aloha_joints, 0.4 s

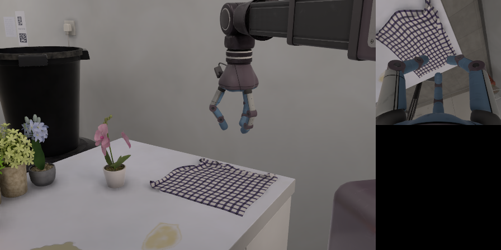R joints -8 125 125 -2 -89 113, 741 88 1118, 3 -3 -100, -26 -97 2, 42, tips 0 -31 146, 24 14 145, -24 14 145. Torso joints 884. Camera -77 369 1367, 94 -18 -28, -19 -98 0
[-0.137, 0.125, 0.125, -0.029, -1.547, 1.965, 0.29, 0.000, -0.031, 0.146, 0.024, 0.014, 0.145, -0.024, 0.014, 0.145, 0.884]

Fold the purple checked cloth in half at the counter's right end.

[-0.137, 0.125, 0.125, -0.029, -1.546, 1.966, 0.33, 0.000, -0.032, 0.147, 0.027, 0.016, 0.146, -0.028, 0.016, 0.146, 0.884]
